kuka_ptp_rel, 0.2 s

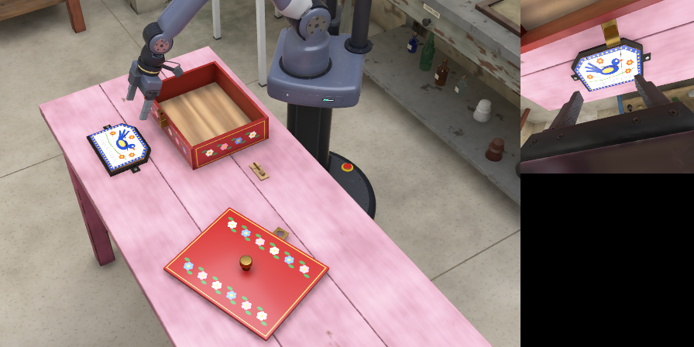R joints 56 42 91 1 24 -9, 360 -447 138, 23 -32 -92, 76 65 -4, 86. Torso joints 545. Base. Camera 1728 186 1363, -68 -14 -72, -19 98 -1

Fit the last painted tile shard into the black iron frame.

PTP_REL {A1 -0.13, A2 -5.66, A3 6.36, A4 -0.39, A5 -5.63, A6 0.39}
